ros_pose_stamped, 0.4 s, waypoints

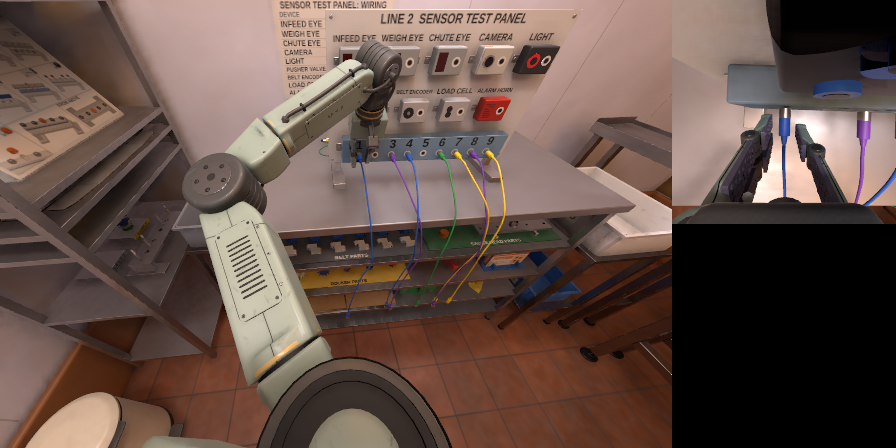R 836 47 991, 32 9 -94, 27 -96 0, 29. Base. Head 10 45. Camera 237 14 1314, 70 12 -71, 17 -99 0
pose: {position: {x: 0.8359, y: 0.0467, z: 0.9915}, orientation: {x: -0.977, y: -0.134, z: -0.166, w: 0.023}}
gripper: {position: 0.0289}
base: {forward: 0.0000, left: 0.0000, turn_left: 0.000}
head: {pan: 0.173, tilt: 0.785}

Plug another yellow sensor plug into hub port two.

pose: {position: {x: 0.7928, y: 0.0350, z: 1.0280}, orientation: {x: -0.977, y: -0.134, z: -0.166, w: 0.024}}
base: {forward: -0.0001, left: 0.0000, turn_left: 0.000}
head: {pan: 0.172, tilt: 0.784}
